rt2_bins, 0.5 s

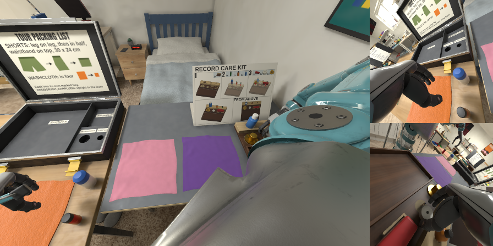R 115 -632 37, -1 0 -100, 51 86 0, 49, tips 15 15 124, 21 79 126, 4 79 126. L 479 161 166, 0 -1 -100, -100 0 0, 40, tips 15 -19 124, 21 -74 125, 4 -74 125. Base. Head -46 49. Camera 131 -56 560, 46 -47 -75, -72 -70 0

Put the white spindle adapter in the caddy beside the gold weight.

0 128 128 123 128 128 128 132 128 131 128 127 126 128 128 126 128 128 128 128 128 128 128 150 128 128 128 128 128 128 128 128 128 128 128 128 128 128
